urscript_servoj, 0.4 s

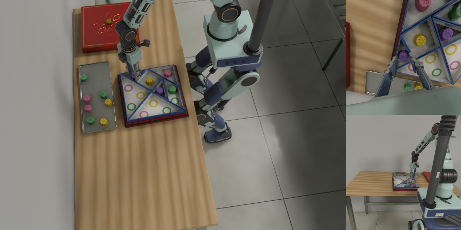R joints -2 30 17 110 -13 42 -6, 471 130 63, 0 0 -100, -55 84 0, 39. Torso joints 311. Base. Camera 420 1099 1378, -6 -48 -88, -99 15 -1
servoj([-0.0410, 0.5234, 0.3001, 1.9199, -0.2195, 0.7308, -0.1129])
rq_move(184)
set_torso([0.311])
set_base([0.000, 0.000, 0.0000])

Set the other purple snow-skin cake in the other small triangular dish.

servoj([-0.0324, 0.5110, 0.3084, 1.9131, -0.2108, 0.7469, -0.1257])
